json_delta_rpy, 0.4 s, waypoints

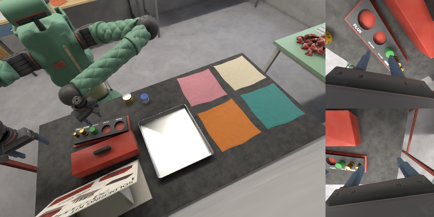R 729 -270 184, 0 0 -100, 0 -100 0, 93. L 707 -5 128, 0 0 -100, 34 -94 0, 52. Base. Camera 1252 117 805, -48 25 -84, 57 82 -8

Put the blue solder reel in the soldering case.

{"right": {"position": {"x": 0.4, "y": 0.2, "z": 0.2}}, "left": {"position": {"x": -8.5, "y": 99.5, "z": -1.0}, "rotation": {"roll": 0.0, "pitch": 0.0, "yaw": 0.3}, "grip": 0.52}}
